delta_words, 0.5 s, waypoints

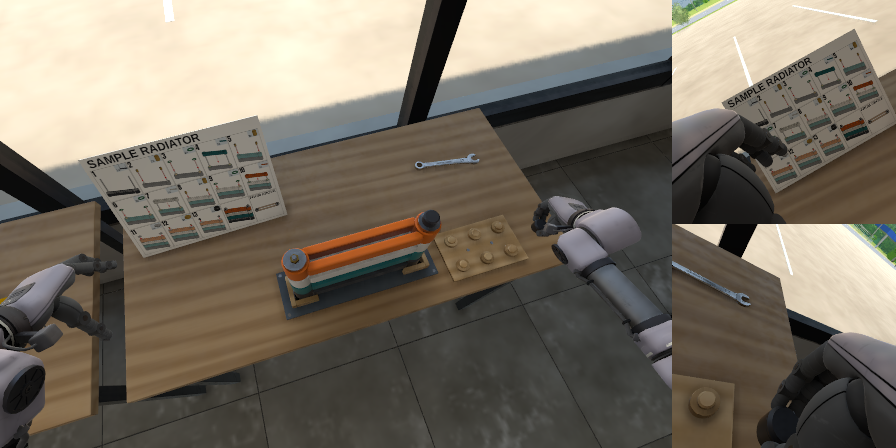R 526 756 362, 1 100 0, 21 0 98, 26, tips 15 27 124, 22 67 125, 5 69 125, -12 43 56, -28 39 51. L -383 538 123, 19 98 6, 30 0 -95, 96, tips 15 12 123, 26 -105 124, 5 -106 125, -16 -106 122, -40 -102 103. Base. Head -17 64. Camera 874, 0 90 44, 100 0 0

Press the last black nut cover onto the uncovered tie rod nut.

R left 9 up 6 away 3 tipaway 0 close 15t502519495i499491498m500490496r500500500l500499500 L right 0 B500500500 E500500
